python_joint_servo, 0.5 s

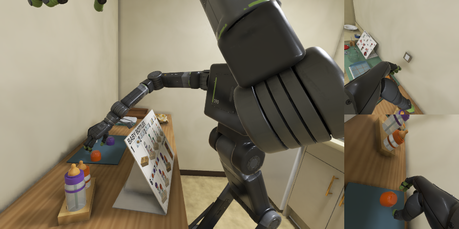R joints 83 49 -115 85 52 -23 14, 575 -282 899, 27 -27 -93, 71 71 0, 60, tips 15 9 124, 24 84 125, 6 84 125, -10 40 66, -22 39 60. L joints 87 35 -35 102 49 -103 107, 546 189 1404, 54 -61 -58, -69 -71 12, 96, tips 15 12 123, 21 -106 124, 4 -106 125, -13 -107 122, -28 -104 102. Torso joints 392. Base. Camera 474 530 1300, -33 -91 -26, -94 32 9
right.servo_j([1.454, 0.851, -2.003, 1.482, 0.916, -0.400, 0.236])
right.gripper.move(0.060)
right.move_thumb(0.015, 0.009, 0.124)
right.move_index(0.024, 0.084, 0.125)
right.move_middle(0.006, 0.084, 0.125)
right.move_ring(-0.010, 0.040, 0.066)
right.move_little(-0.022, 0.039, 0.060)
left.servo_j([1.520, 0.618, -0.605, 1.784, 0.852, -1.802, 1.876])
left.gripper.move(0.096)
left.move_thumb(0.015, 0.012, 0.123)
left.move_index(0.021, -0.106, 0.124)
left.move_middle(0.004, -0.106, 0.125)
left.move_ring(-0.013, -0.107, 0.122)
left.move_little(-0.028, -0.104, 0.102)
torso.move(0.392)
base.move(0.000, 0.000, 0.000)

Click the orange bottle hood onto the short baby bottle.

right.servo_j([1.399, 0.825, -1.989, 1.426, 0.884, -0.365, 0.250])
right.gripper.move(0.062)
right.move_thumb(0.015, 0.008, 0.124)
right.move_middle(0.006, 0.085, 0.125)
right.move_little(-0.021, 0.039, 0.060)
left.servo_j([1.521, 0.617, -0.605, 1.782, 0.851, -1.802, 1.875])
base.move(0.000, 0.000, -0.001)
